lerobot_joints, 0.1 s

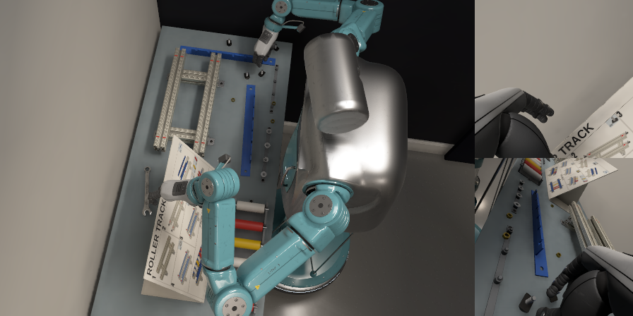R joints -41 53 35 108 97 -67 -74, 259 -443 842, 0 0 -100, 51 86 0, 8, tips 15 30 124, 16 63 125, 6 44 74. L joints 71 49 -32 134 64 -115 59, 419 236 1142, 0 0 -100, -100 0 0, 96, tips 15 12 123, 21 -106 124, 4 -106 125. Torso joints 328. Base. Camera 262 657 2365, 2 -42 -91, -99 -14 4
{"right_j1.pos": -41.4, "right_j2.pos": 52.8, "right_j3.pos": 35.1, "right_j4.pos": 107.7, "right_j5.pos": 97.0, "right_j6.pos": -67.4, "right_j7.pos": -74.5, "right_grip.pos": 9, "right_thumb_x.pos": 15.1, "right_thumb_y.pos": 30.1, "right_thumb_z.pos": 123.8, "right_index_x.pos": 15.6, "right_index_y.pos": 63.2, "right_index_z.pos": 125.3, "right_middle_x.pos": 6.2, "right_middle_y.pos": 43.8, "right_middle_z.pos": 74.4, "left_j1.pos": 70.7, "left_j2.pos": 49.3, "left_j3.pos": -32.1, "left_j4.pos": 134.4, "left_j5.pos": 64.4, "left_j6.pos": -115.4, "left_j7.pos": 59.5, "left_grip.pos": 100, "left_thumb_x.pos": 15.2, "left_thumb_y.pos": 12.0, "left_thumb_z.pos": 123.1, "left_index_x.pos": 21.2, "left_index_y.pos": -105.7, "left_index_z.pos": 124.2, "left_middle_x.pos": 4.1, "left_middle_y.pos": -106.2, "left_middle_z.pos": 125.3, "t1.pos": 327.9, "forward.pos": 0.0, "left.pos": 0.0, "turn_left.pos": 0.0}

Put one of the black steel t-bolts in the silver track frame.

{"right_j1.pos": -40.7, "right_j2.pos": 51.8, "right_j3.pos": 32.1, "right_j4.pos": 107.7, "right_j5.pos": 95.4, "right_j6.pos": -65.5, "right_j7.pos": -74.8, "right_grip.pos": 9, "right_thumb_x.pos": 15.0, "right_thumb_y.pos": 30.0, "right_thumb_z.pos": 123.9, "right_index_x.pos": 15.4, "right_index_y.pos": 63.5, "right_index_z.pos": 125.3, "right_middle_x.pos": 6.1, "right_middle_y.pos": 43.7, "right_middle_z.pos": 73.7, "left_j1.pos": 70.7, "left_j2.pos": 49.3, "left_j3.pos": -32.1, "left_j4.pos": 134.4, "left_j5.pos": 64.4, "left_j6.pos": -115.4, "left_j7.pos": 59.5, "left_grip.pos": 100, "left_thumb_x.pos": 15.2, "left_thumb_y.pos": 12.0, "left_thumb_z.pos": 123.1, "left_index_x.pos": 21.2, "left_index_y.pos": -105.7, "left_index_z.pos": 124.2, "left_middle_x.pos": 4.1, "left_middle_y.pos": -106.2, "left_middle_z.pos": 125.3, "t1.pos": 327.8, "forward.pos": -0.2, "left.pos": -0.2, "turn_left.pos": 0.0}
